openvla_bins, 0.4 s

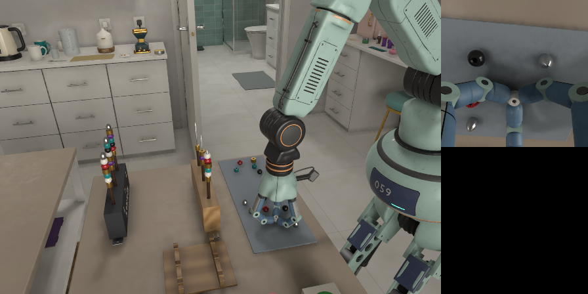R 134 181 827, 2 88 48, -23 47 -85, 10, tips 0 -13 132, 11 7 131, -11 6 131. Base. Camera 562, -3 -88 -48

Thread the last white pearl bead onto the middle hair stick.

107 80 112 128 129 129 0 128 128 128 128 128 128 128 128 128 128 128 128
